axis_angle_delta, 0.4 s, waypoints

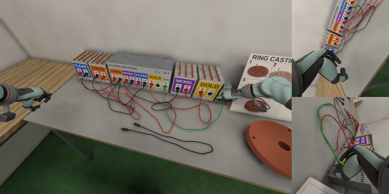R 598 -419 48, 39 -11 -91, 25 97 0, 6, tips 15 26 90, 15 53 92, 6 36 60. L 473 414 161, 11 28 -96, -93 36 0, 8, tips 15 -25 90, 15 -55 91, 6 -36 62. Base. Head 0 34. Camera 185 0 505, 70 0 -72, 0 -100 0

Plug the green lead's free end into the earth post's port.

right position: 0.0 0.0 0.0; gripper: 0.0; thumb: -0.1 0.4 0.0; index: 0.0 -0.8 0.0; middle: 0.0 0.0 0.2
left position: 0.0 0.0 0.0; rotation: -0.90 -0.42 0.10 0.1; gripper: 0.8; thumb: 0.0 0.0 0.0; index: 0.0 0.0 0.0; middle: 0.0 0.0 0.0
base: 0.0 0.0 0.0
